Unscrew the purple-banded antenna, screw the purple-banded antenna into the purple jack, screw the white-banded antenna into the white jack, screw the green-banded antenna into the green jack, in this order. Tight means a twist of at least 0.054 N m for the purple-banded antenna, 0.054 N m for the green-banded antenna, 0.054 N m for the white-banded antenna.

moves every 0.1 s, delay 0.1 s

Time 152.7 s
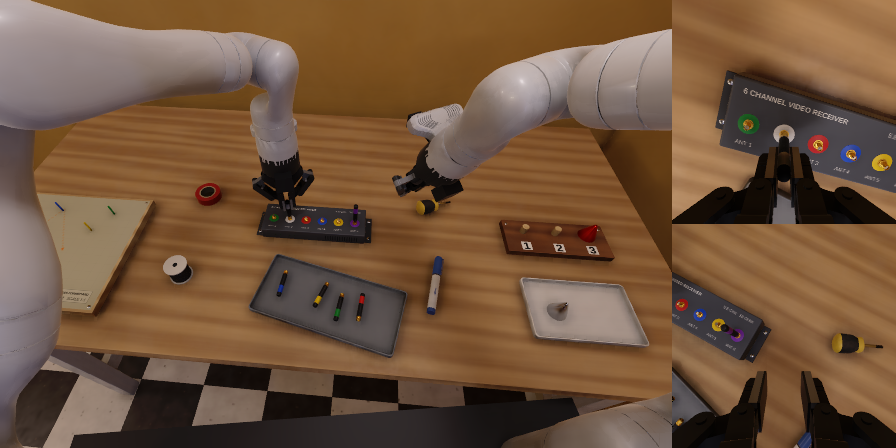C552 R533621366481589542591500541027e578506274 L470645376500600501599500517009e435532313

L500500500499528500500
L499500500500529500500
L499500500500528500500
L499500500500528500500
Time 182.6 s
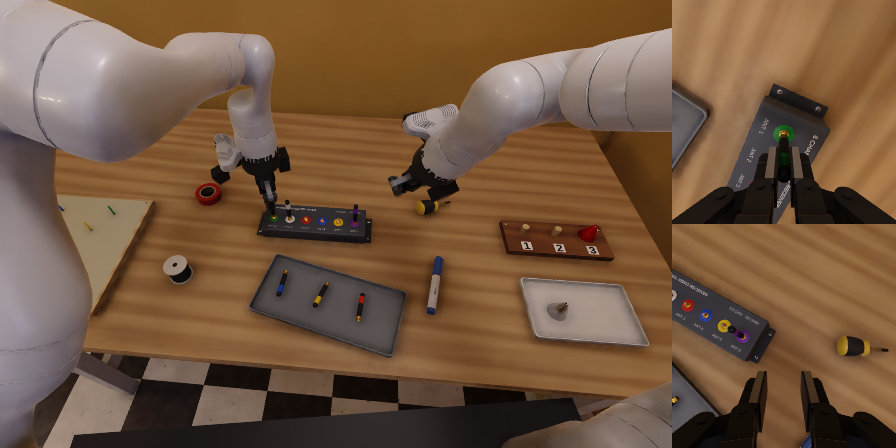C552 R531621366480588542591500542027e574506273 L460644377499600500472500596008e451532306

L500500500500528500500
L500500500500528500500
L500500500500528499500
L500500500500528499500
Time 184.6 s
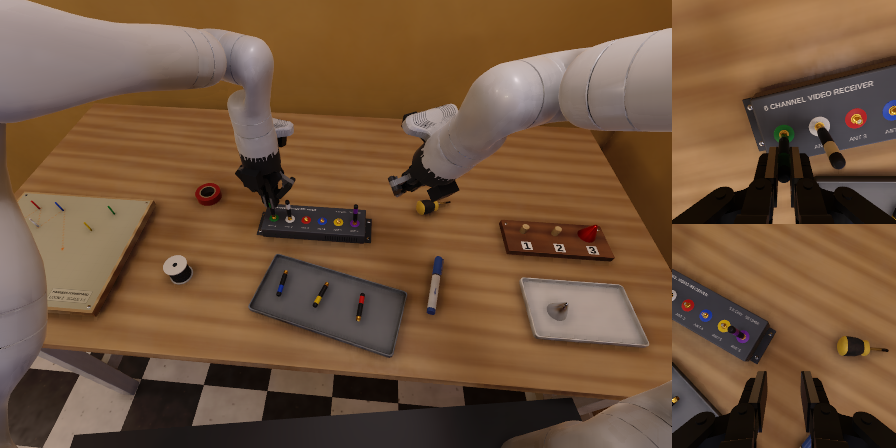C552 R531621366480588542591500542027e574506273 L461644377500600500593500464008e429531313

L500500500500529500500
L500500500500528500500
L500500500500528500500
L499500500500528500500
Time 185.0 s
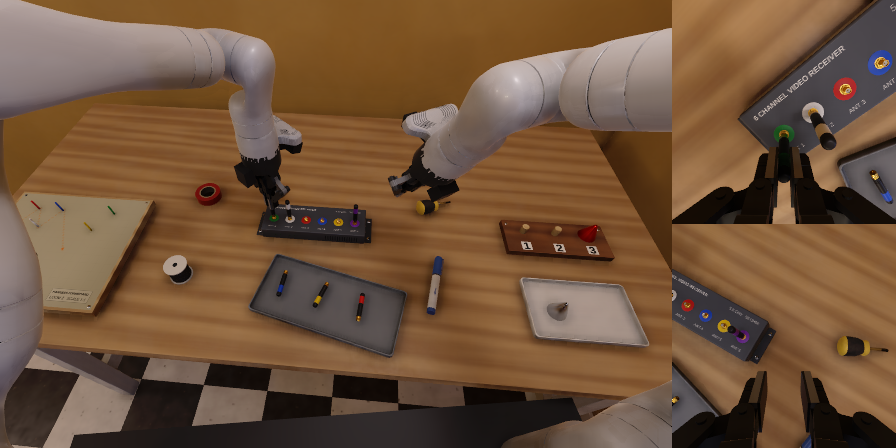C552 R531621366480588542591500542027e574506273 L461644377500600500568500427008e426532315

L499500500500528500500
L499500500499528500500
L499500500499528500500
L499500499500528500500
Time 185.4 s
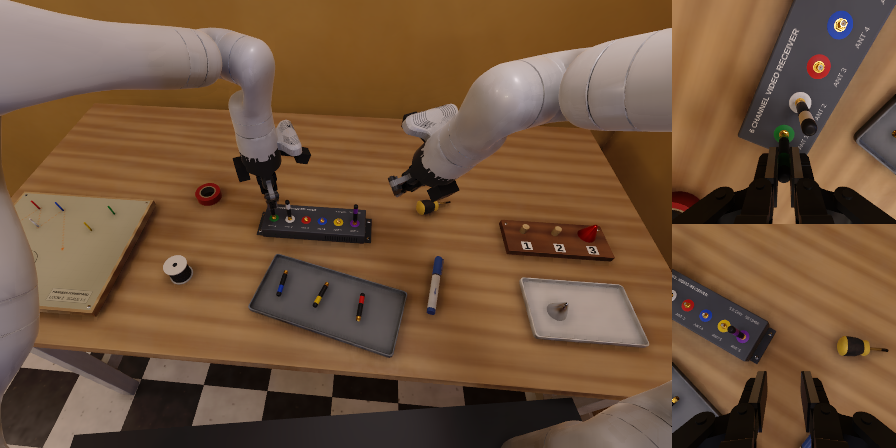C552 R531621366480588542591500542027e574506273 L461644377500600500530500404008e422533316

L499500499500528500500
L499500500500528500500
L499500500500528500500
L499500500500528500500
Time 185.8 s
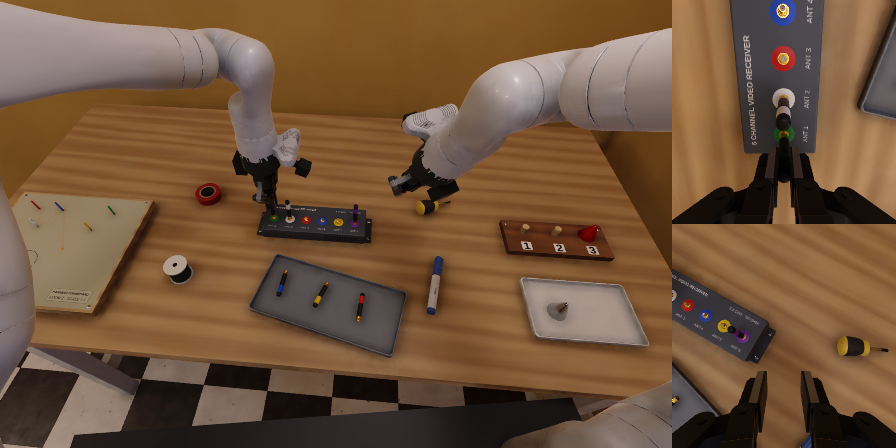C552 R531621366480588542591500542027e574506273 L461644377500600500486500401008e418534318

L499500500499528500500
L499500500500528500500
L499500500500528500500e489506506
L499500500500528501500e484511510
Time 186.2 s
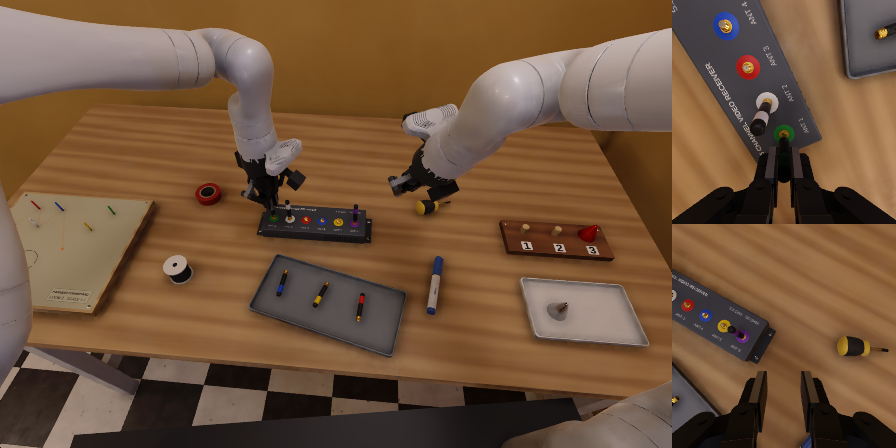C552 R531621366480588542591500542027e574506273 L461644377500600500440500420008e413536320

L499500500500531500500e478517514
L499500500499535500500e473523518
L499500500499536500500e472528520
L499500500500535500500e474531520
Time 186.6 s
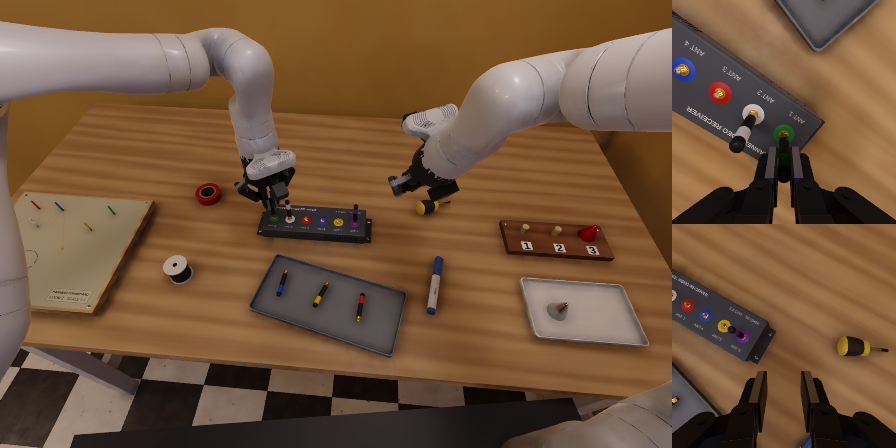C552 R531621366480588542591500542027e574506273 L461644376500600500411500455008e405543326

L499500500500534500500e477533519
L499500500499533500500e481534519
L499499500499523500500e488525513
L499497500499509500500
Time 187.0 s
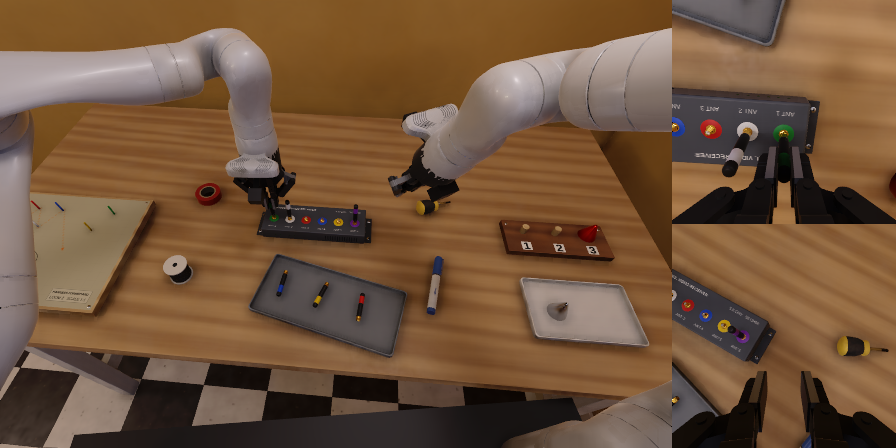C552 R531621366480588542591500542027e574506273 L461644376500600500400500505008e395557334

L500496500
hold
hold
L500500500500500500500
hold
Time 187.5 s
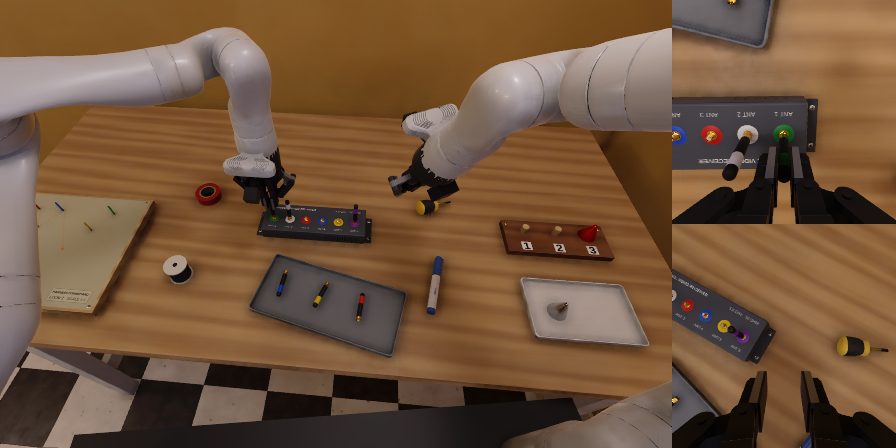C552 R531621366480588542591500542027e574506273 L461644376500600500400500509008e394560335

hold
hold
L500500500500499500509
hold
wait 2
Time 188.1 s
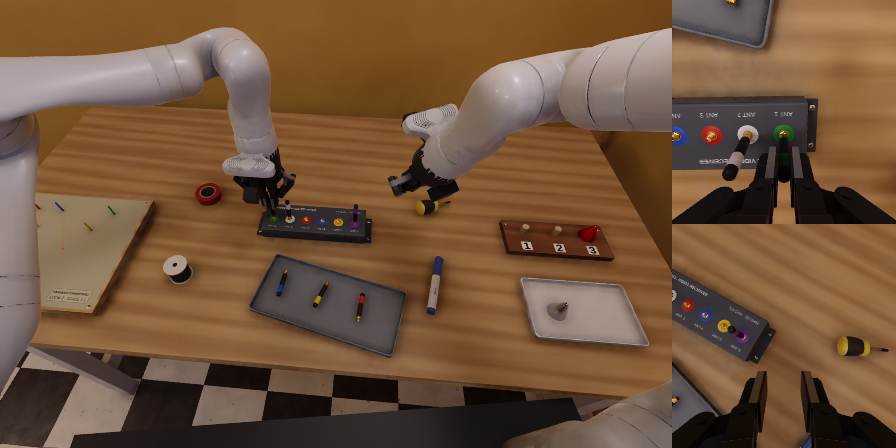C552 R531621366480588542591500542027e574506273 L461644376500600500400500509010e394559335

L502500499500498500500
L502499499500487500500e507486493
L501499499500475500500e513473486
L500497500500470500500e516470483
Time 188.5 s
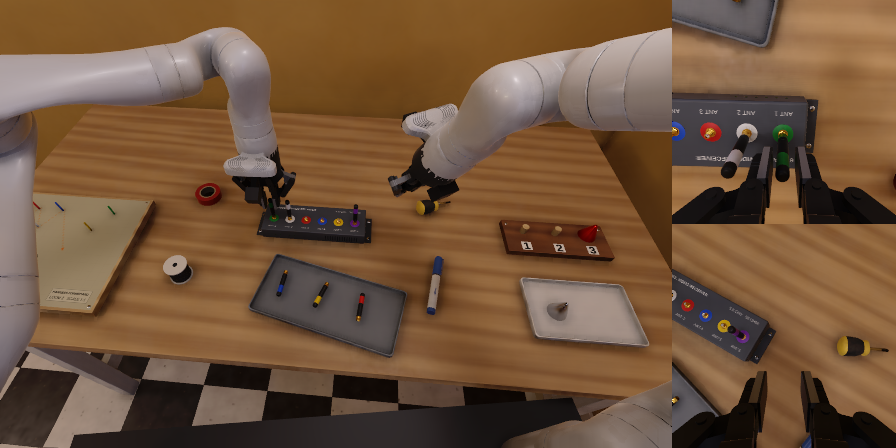C552 R531621366480588542591500542027e574506273 L461644376500600500400500500018e395557334

L499498501500468500500e519471482
L500498500500466500500e523470481
L500500500500464500500e526472480
L500500501500463500500e529475480
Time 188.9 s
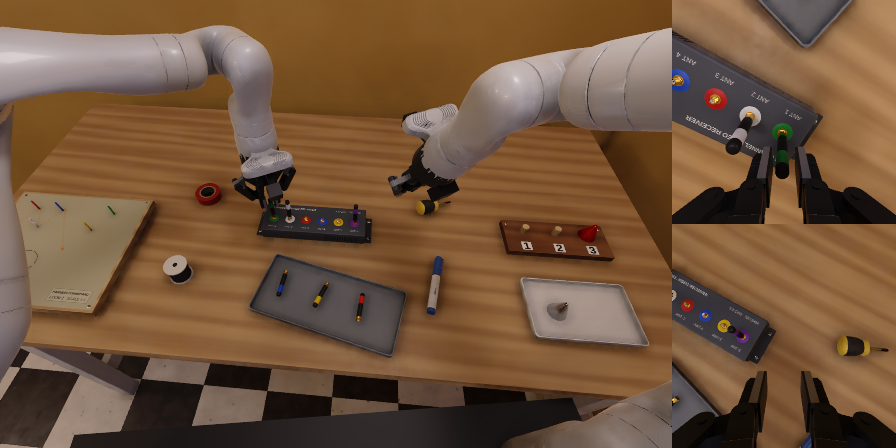C552 R531621366480588542591500542027e574506273 L461644376499600500412499452018e404544326

L500499500500463499500e531478480
L500499500501462500500e532481480
L499500500501462500500e532485482
L500501500500463500500e533489484
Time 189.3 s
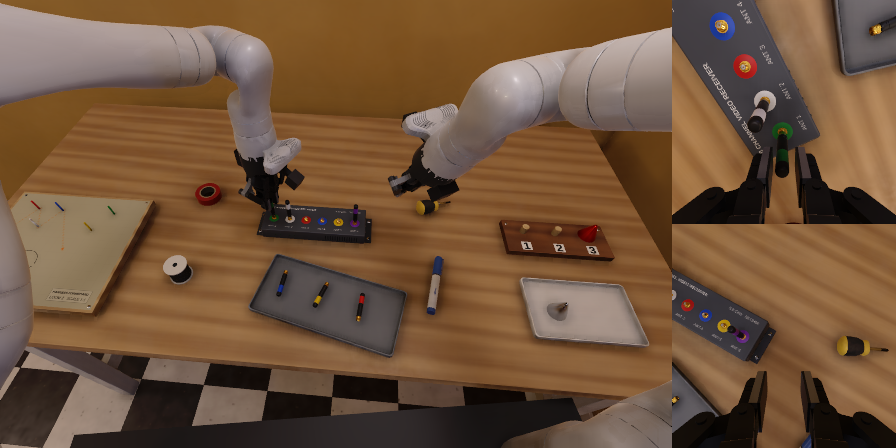C552 R531621366480588542591500542027e574506273 L461644377500600500454500411018e418534318

L499499501500465500500e532492485
L500499501500468500500e525495489
L499499500501471500500
L499501500500472500500
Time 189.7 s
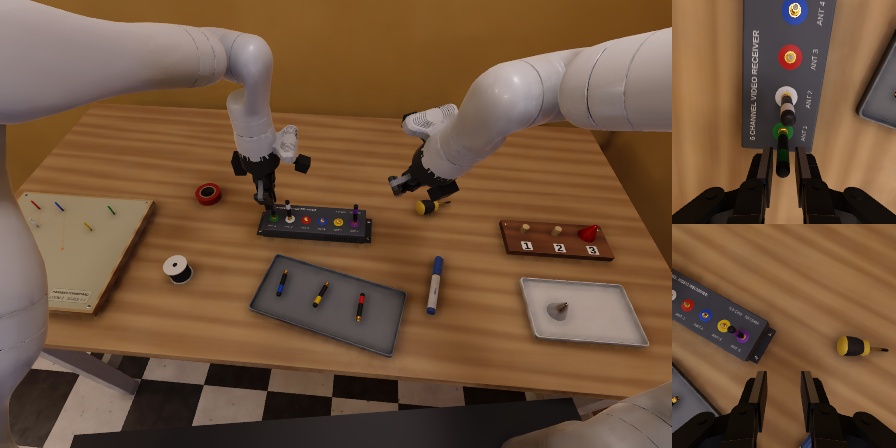C552 R531621366480588542591500542027e574506273 L461643377500600500507499400018e431530312

L500501500500472500500
L500501500500472501500
L500500499500472501500
L500500501500471500500
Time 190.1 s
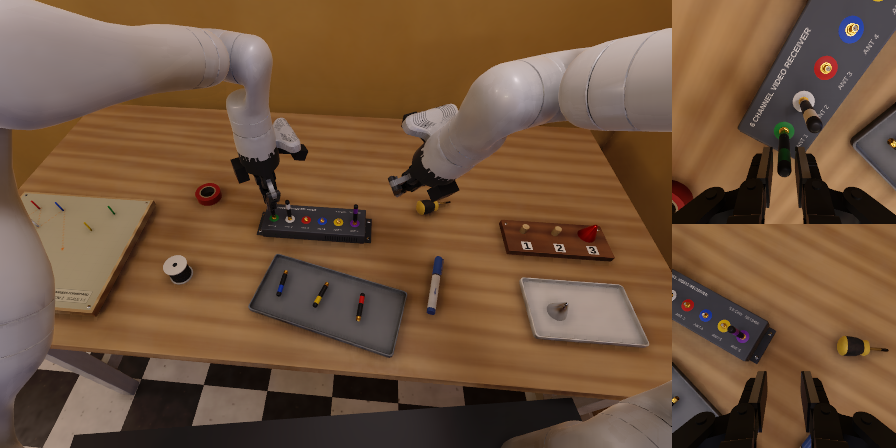C552 R531621366480588542591500542027e574506273 L461644377500600500550500413018e435530310

L500500500500471500500
L500501500500472500500
L501501500500472500500
L499500501500472500500
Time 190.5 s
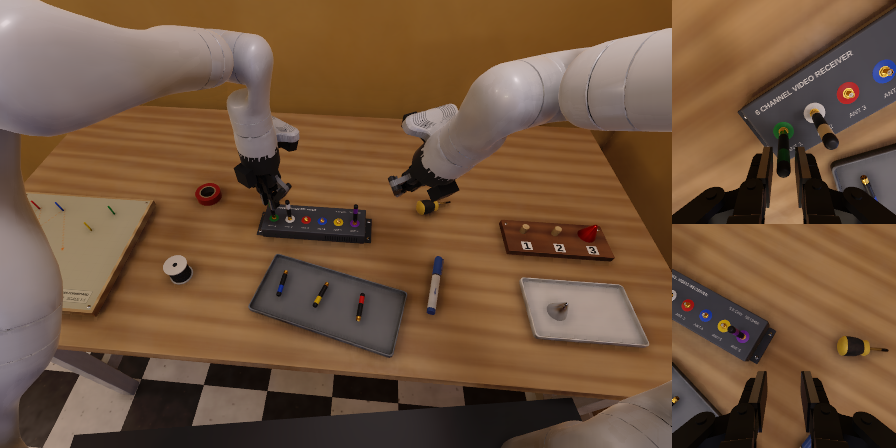C552 R531621366480588542591500542027e574506273 L461644377500600500583500444018e439530309

L501500500500472500500
L499500500500471500500
L500501499500471500500
L500501500500472501500
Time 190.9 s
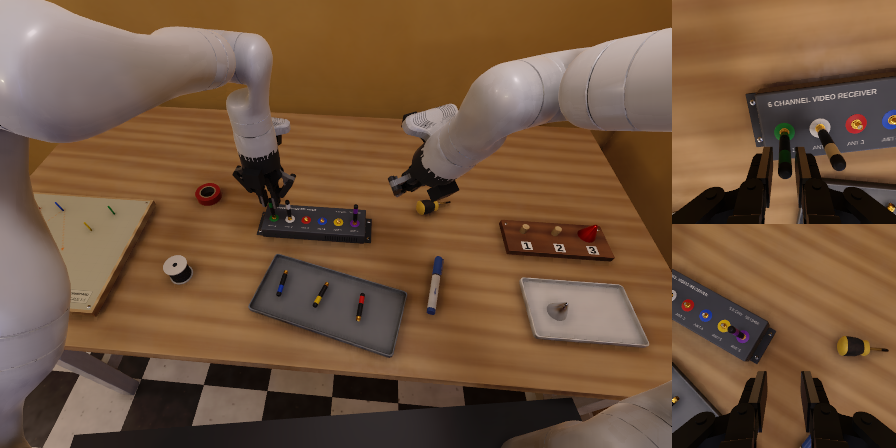C552 R531621366480588542591500542027e574506273 L461644377501600500599499485018e443530308

L501500500500472501500
L500500500500472500500
L499500500500472500500
L499501500500471500500
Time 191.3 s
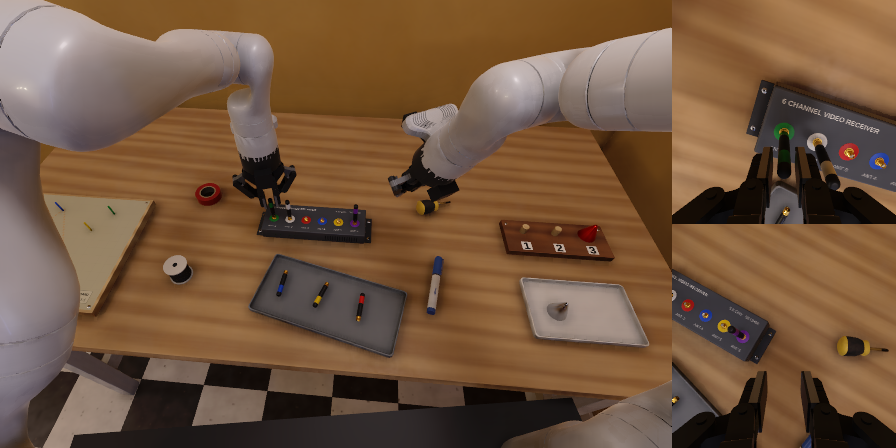C552 R531621366480588542591500542027e574506273 L461644377500600500596500530018e447531307

L501501500500471500500e513503497
L500500500500472500500
L500500500500472500500
L499500501500472500500
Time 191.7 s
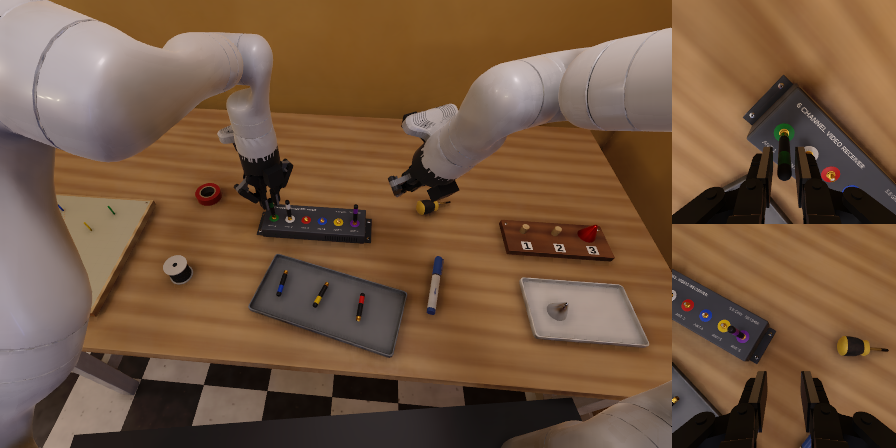C552 R531621366480588542591500542027e574506273 L461644377500600500573500568018e452532305

L501501500500472500500
L500500500500471500500
L500500500500471500500
L500501500500472500500
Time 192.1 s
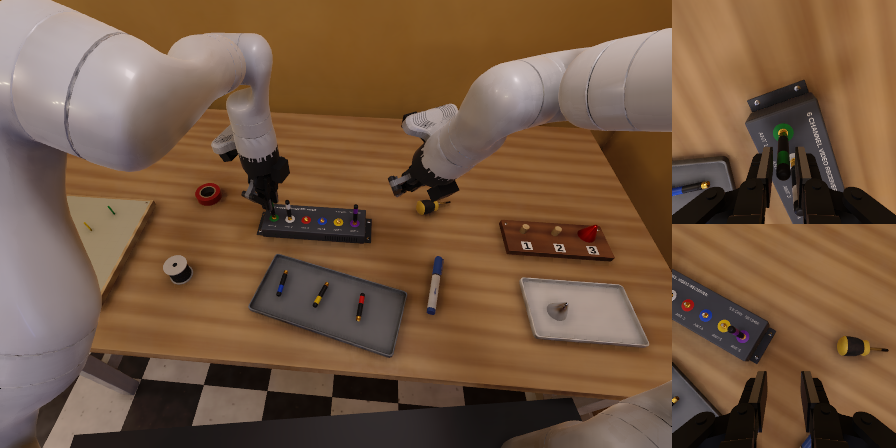C552 R531621366480588542591500542027e574506273 L461644377500600500536499593018e455533304

L500501500499472500500
L500500500499472500500
L500500501500472501500e519509497
L501500500500471501500e528515495
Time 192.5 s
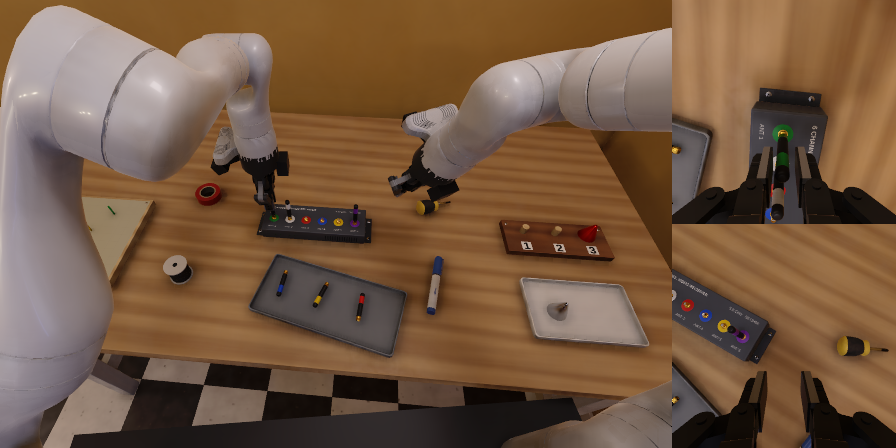C552 R531621366480588542591500542027e574506273 L460644377500600500486500599018e462536303

L500501500500471500500e530518497
L498500501500469500500e530522498
L500501500500467500500e532527499
L501501500500467500500e531530500
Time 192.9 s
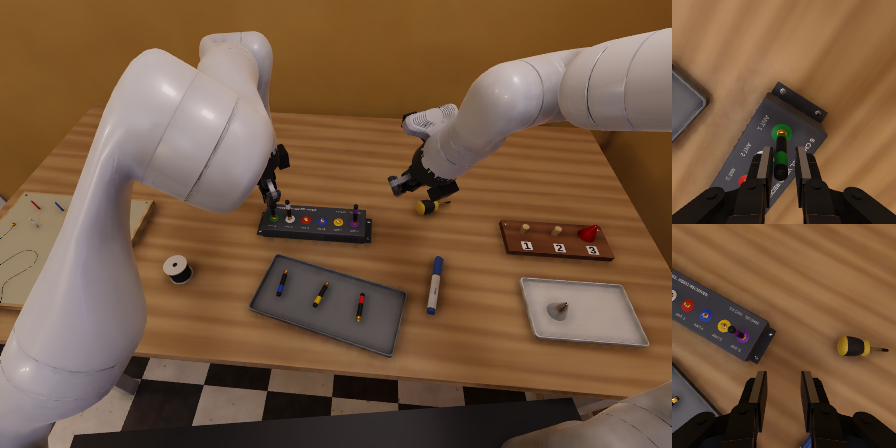C552 R531621366480588542591500542027e574506273 L460644377500600500448500585018e472543302

L501501500500479500500e519521501
Le506508502
hold
L499500500500500500489
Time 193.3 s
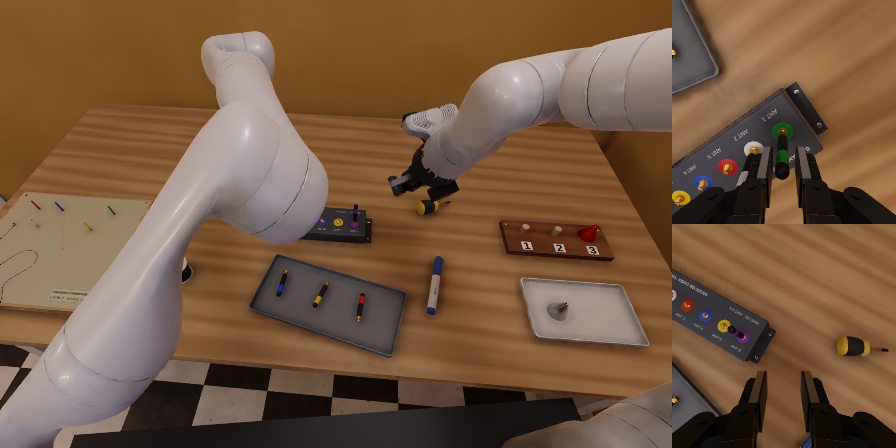C552 R531621366480588542591500542027e574506273 L461644377499600500423499564018e481551302

hold
hold
hold
hold
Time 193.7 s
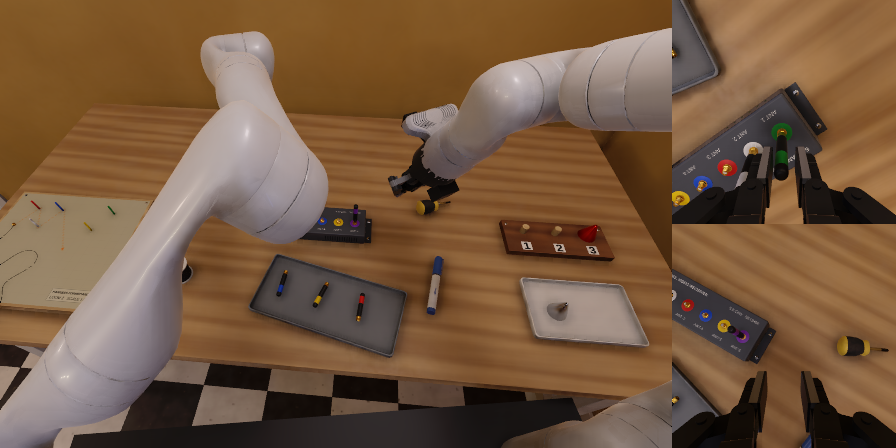C552 R531621366480588542591500542027e574506273 L460644377499600500423499564015e481551302

L499500501500500500500
L499500501500502500500
L499500501500514500497e488488500
L499500501500527500500e475475501
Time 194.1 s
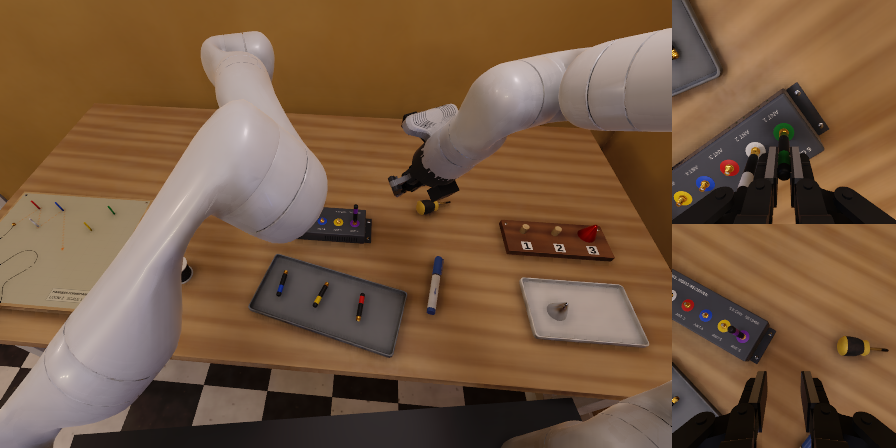C552 R531621366480588542591500542027e574506273 L461644377500600500424500565009e481551302

L499500501500534500500e468472502
L499500501500537500500e465473503
L499500501500538499500e462476504
L499500501500538499500e461479506
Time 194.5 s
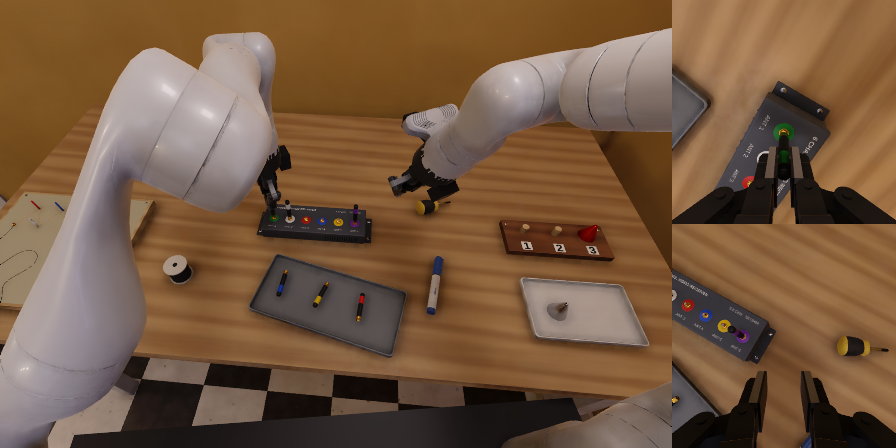C552 R531621366480588542591500542027e574506273 L461644377499600500471500596008e464538304

L499500501501538499500e461482507
L499500501501538499500e461486508
L499500501500538499500e461490510
L499500501500538500500e462493511
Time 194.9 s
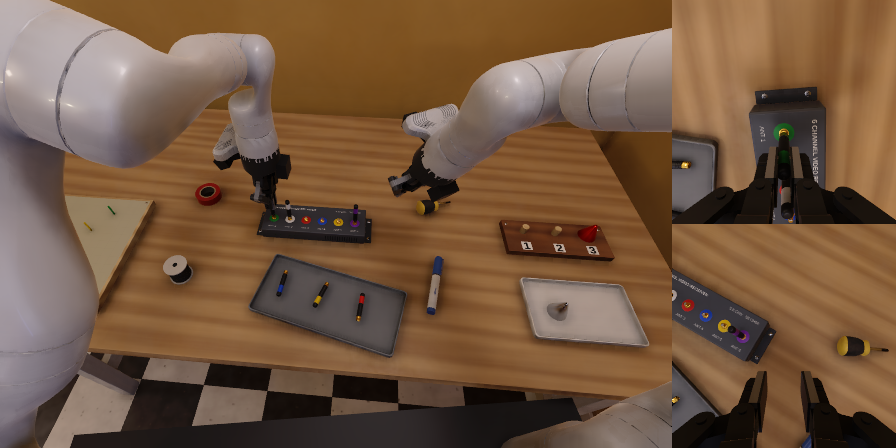C552 R531621366480588542591500542027e574506273 L461644377500600500522500597008e452532306

L499500501500538499500e462495511
L499500501500535499500e465498511
L499500501500532499500e474500508
L499500501500530499500
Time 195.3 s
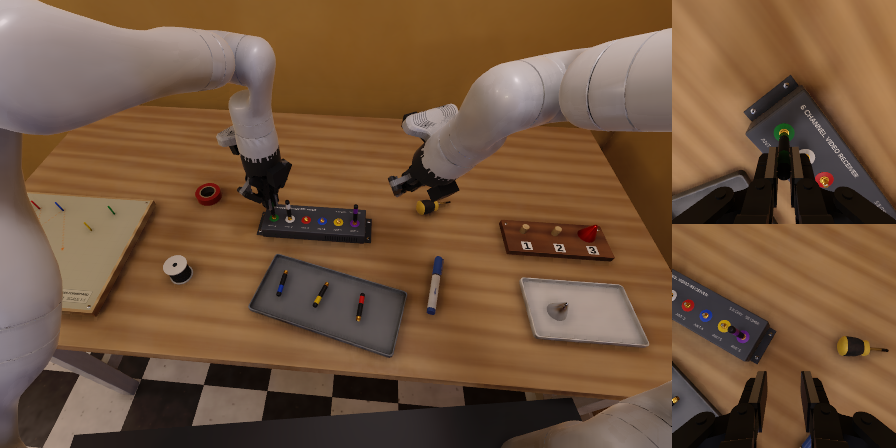C552 R531621366480588542591500542027e574506273 L461644377499600500576501565009e434530311

L499500501500528499500
L499500501500528500500
L499500501500529500500
L499500501500529500500
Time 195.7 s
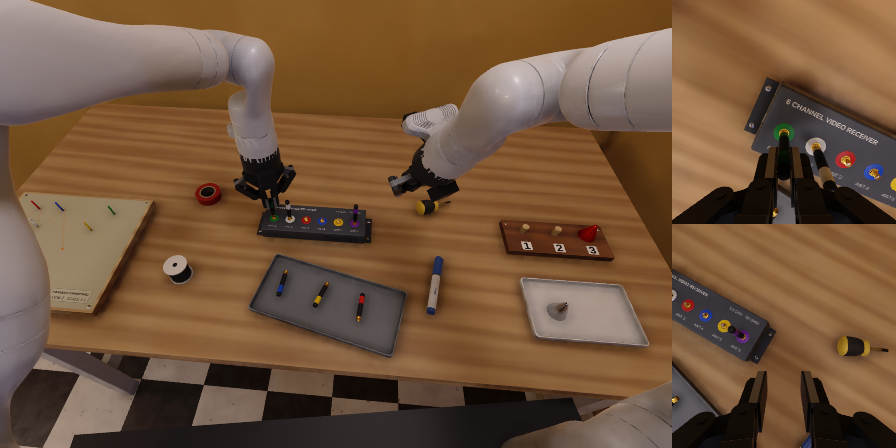C552 R531621366480588542591500542027e574506273 L461644377500600500595500531009e431531312

L499500501500528499500
L499500501500528500500
L499500501500529500500
L499500501500529500500
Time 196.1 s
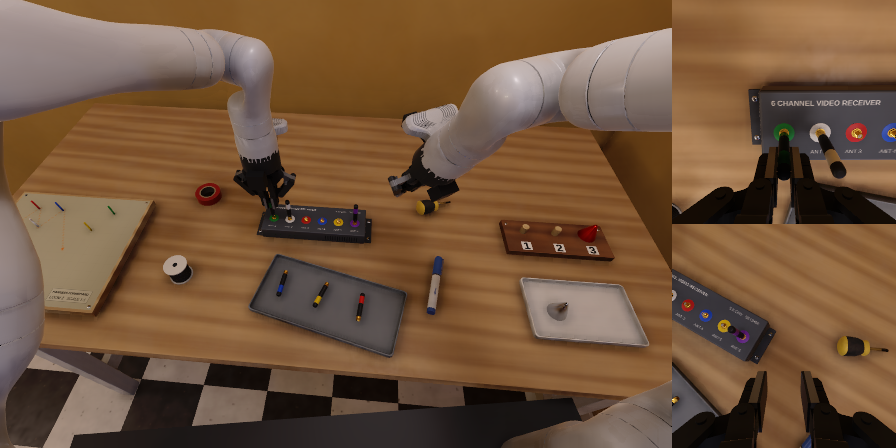C552 R531621366480588542591500542027e574506273 L461644377500600500599500486009e427531314

L499500501500528500500
L499500501500528500500
L499500501500528500500
L499500501500529500500
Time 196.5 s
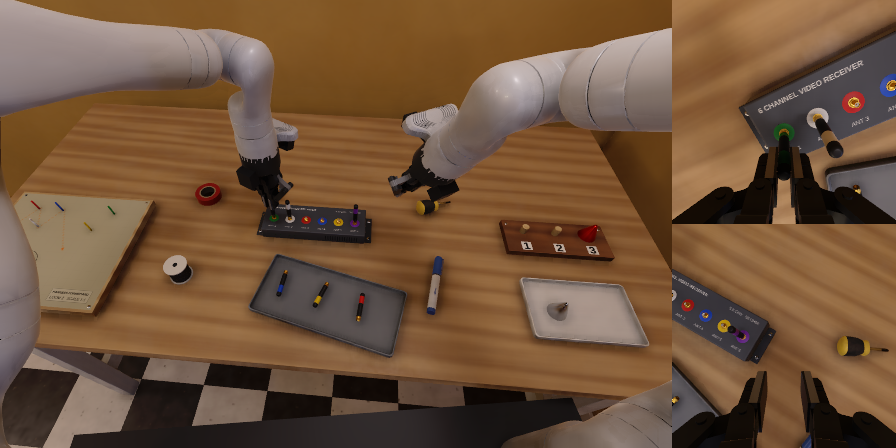C552 R531621366480588542591500542027e574506273 L461644377500600500583500445009e423532315

L499500501500529500500
L499500501500528500500
L499500501500529500500
L499500501500529500500
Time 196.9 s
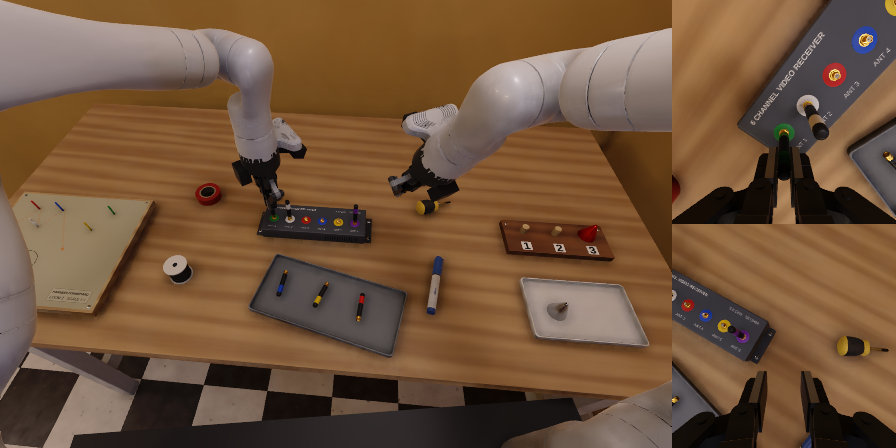C552 R531621366480588542591500542027e574506273 L461644377500600500546500411009e419534318

L499500501500528500500
L499500501500528500500
L499500501500529500500e489507507
L499500501500529500500
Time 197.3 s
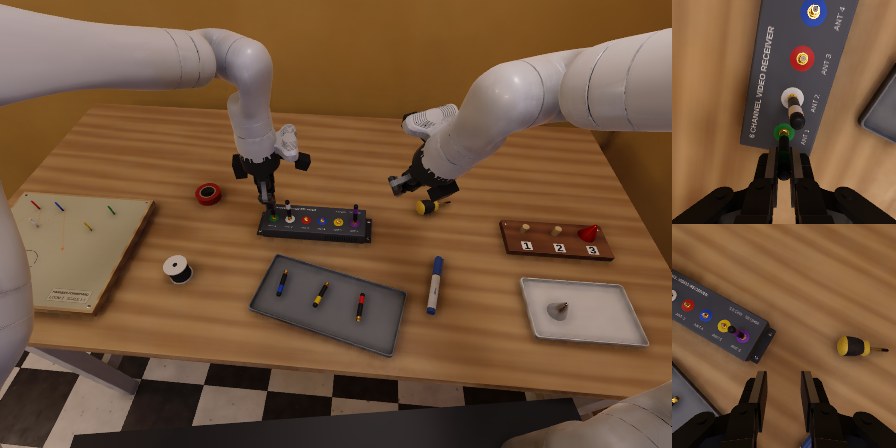C552 R531621366480588542591500542027e574506273 L461644377500600500508500400009e416535319

L499500501500528500500e487509508
L499500501500528500500e482514512
L499500501500529500500e478518515
L499500501500531500500e476522517
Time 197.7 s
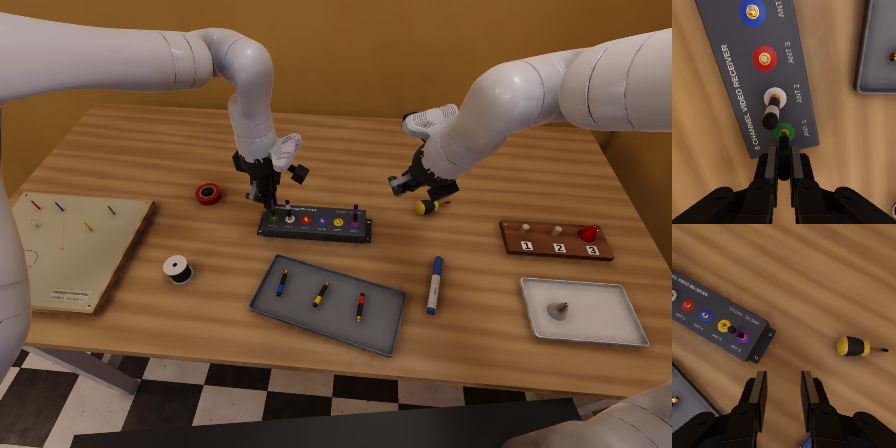C552 R531621366480588542591500542027e574506273 L461645377500600500464500407009e409539323

L499500501500533500500e475527519
L499500501499534500510e475531520
L499500501499525499509e483525515
L499500501500511499500e492512506
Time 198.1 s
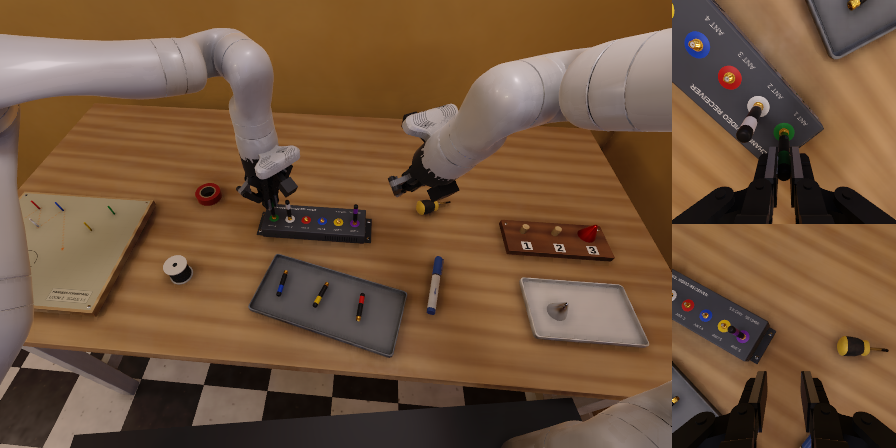C552 R531621366480588542591500542027e574506273 L461645377499600500423500436009e399550331

hold
hold
L500501498499500500500
hold
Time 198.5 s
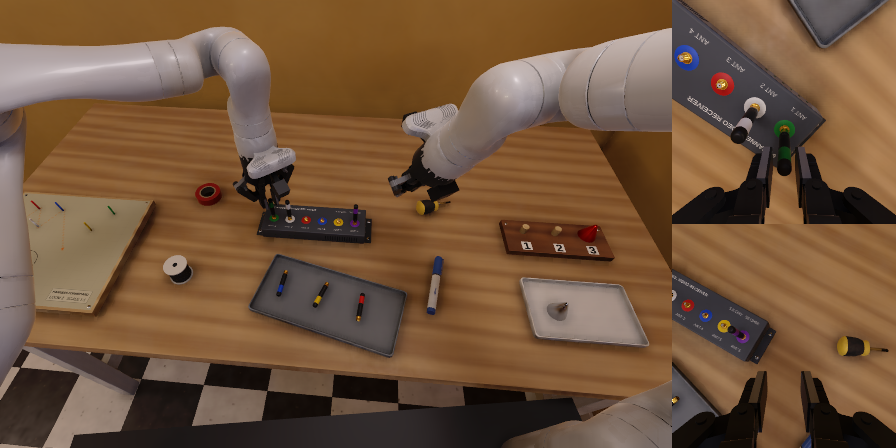C552 R531621366480588542591500542027e574506273 L460644377500600501417500444018e397553332

hold
L501500500500497500500
L501500500500485500500e510486492
L500500500500471500500e520473484
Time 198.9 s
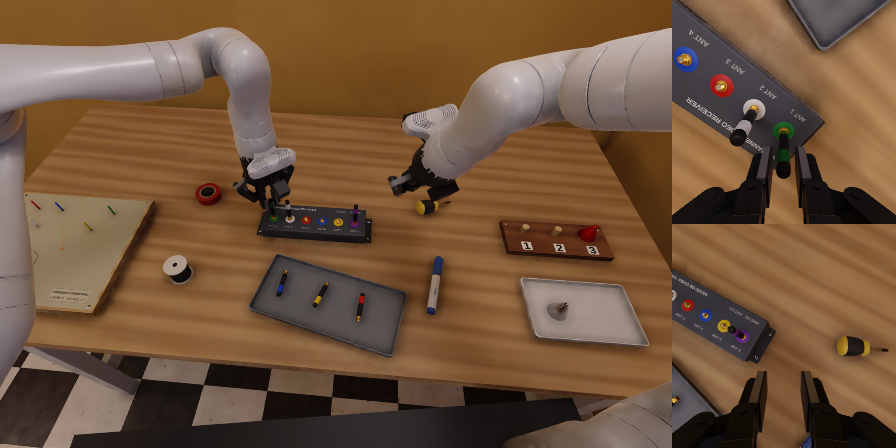C552 R531621366480588542591500542027e574506273 L460645377500600500418500442018e397553332

L500499499500465500500e524471481
L499500500500463500500e527473481
L500499500500463500500e529475480
L500499500500463500500e531478481
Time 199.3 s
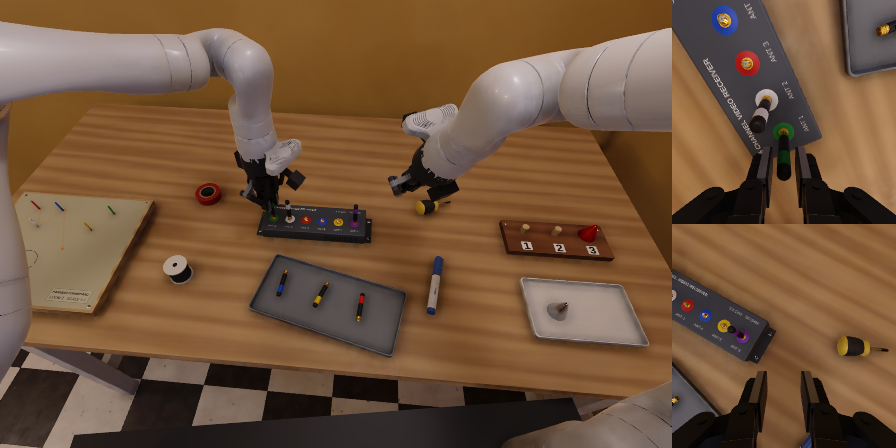C552 R531621366480588542591500542027e574506273 L460645377500600500457499410018e407541325

L500499501500462500500e532481481
L500499500501462500500e532485482
L500499500501463500500e532488483
L500500500500463500500e534491485
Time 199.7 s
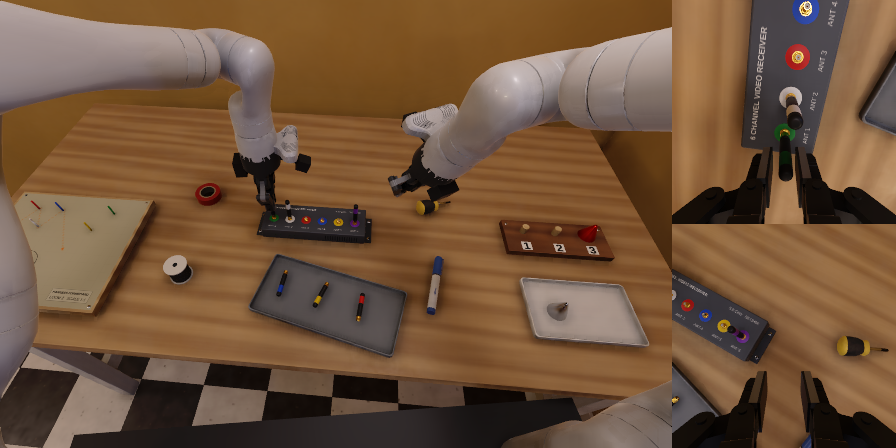C552 R531621366480588542591500542027e574506273 L461645377500600500515500401018e422533317

L499500500500462500500e535495486
L499500500500465500500e532497487
L500500500500469500500e529499489
L499501500500471501500e522501493
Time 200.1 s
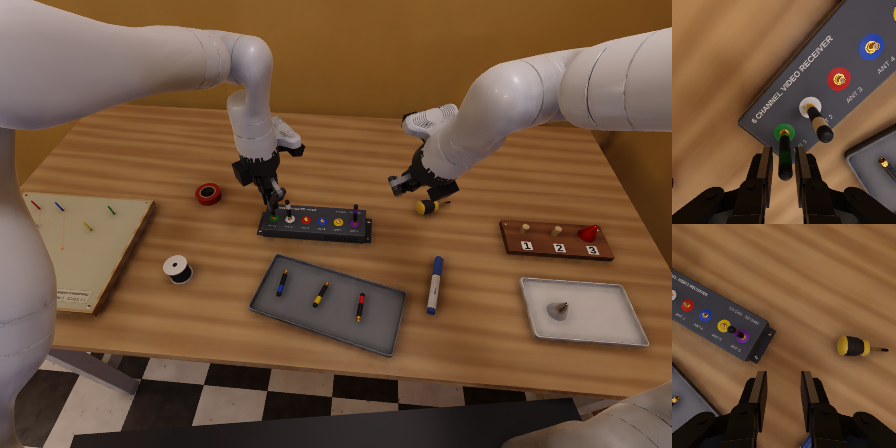C552 R531621366480588542591500542027e574506273 L461644377501600500566499425018e436530310

L499500500500472501500e514501495
L499500500500472501500
L500501500500472500500
L501501500500472500500
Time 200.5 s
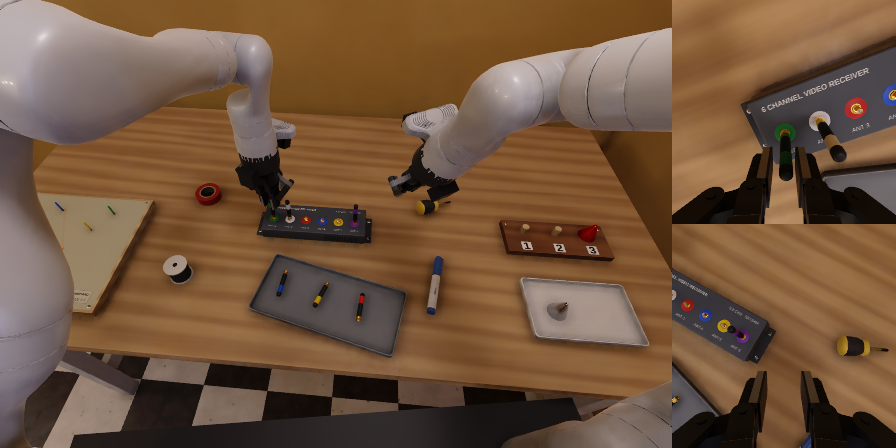C552 R531621366480588542591500542027e574506273 L460644377500600500592500462018e444531308

L500500500500472500500
L500500500500472500500
L499500500500471501500
L500501500500471501500
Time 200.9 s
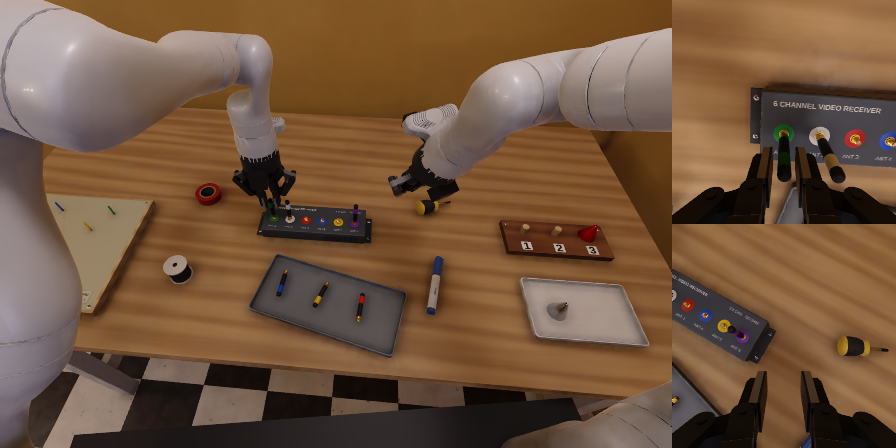C552 R531621366480588542591500542027e574506273 L461644377501600500600499505018e447531307

L501500500500472500500
L499500500500472500500
L500500500500472500500
L500500500500472500500
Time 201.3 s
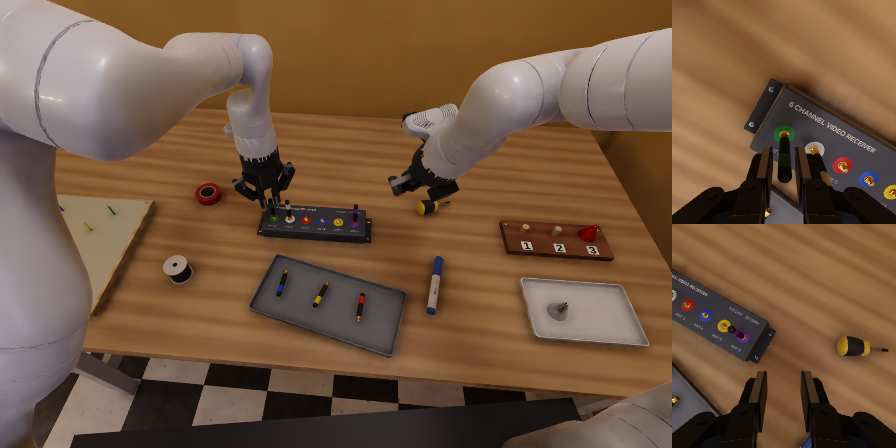C552 R531621366480588542591500542027e574506273 L460645377500600500587500548018e452532306

L500500500500471500500
L500501499500471500500
L500501500500472500500
L500500500500472500500
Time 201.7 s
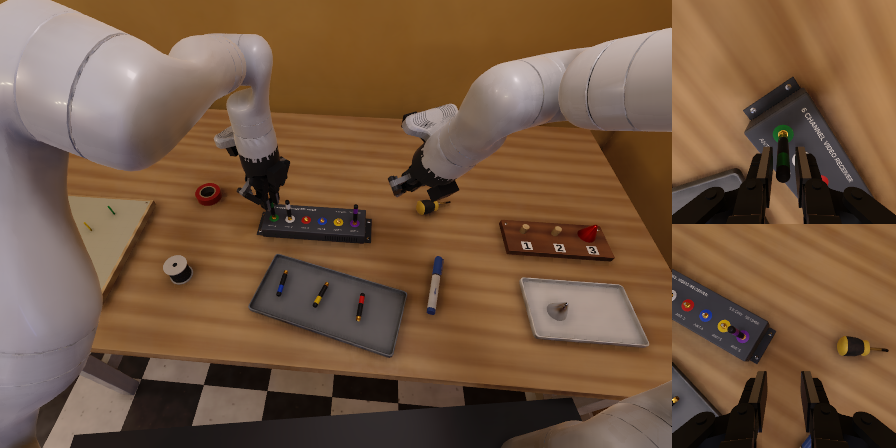C552 R531621366480588542591500542027e574506273 L461645377500600500557500582018e455533305

L500500500500472500500e513506498
L501500500500472500500
L499500500500472501500
L499500500499470500500e515508499
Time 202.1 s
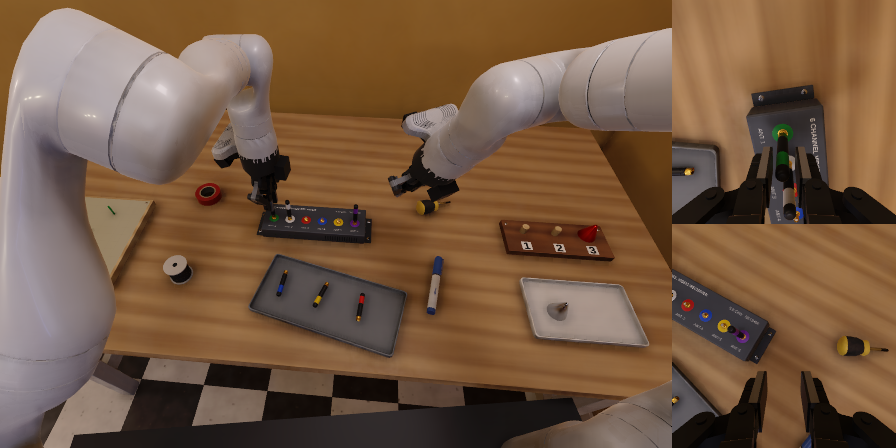C552 R531621366480588542591500542027e574506273 L461645377500600501517499599018e460535304

L501501500499466500500e526516498
L500501500500463500500e534523497
L501500500500464500500e535526497
L499500501500465500500e532530500
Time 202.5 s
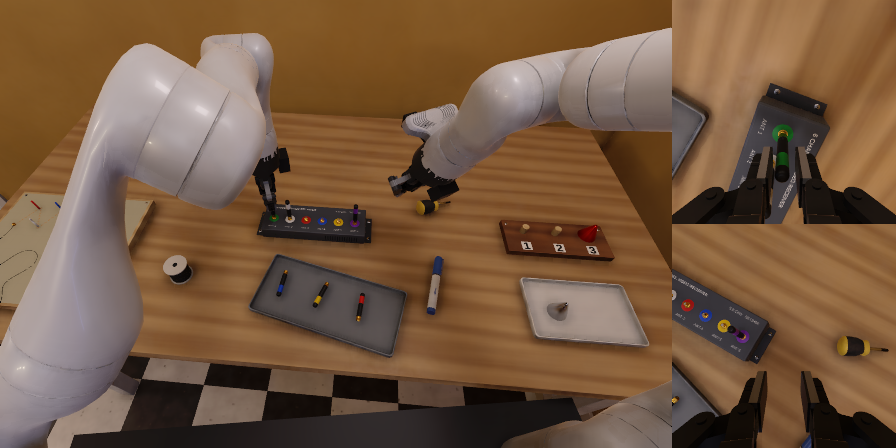C552 R531621366480588542591500542027e574506273 L461645377500600500465500594018e471542302

L500501500500466500500e529532502
L501501500500474500500e521526502
L500501500499488500500e509513502
hold
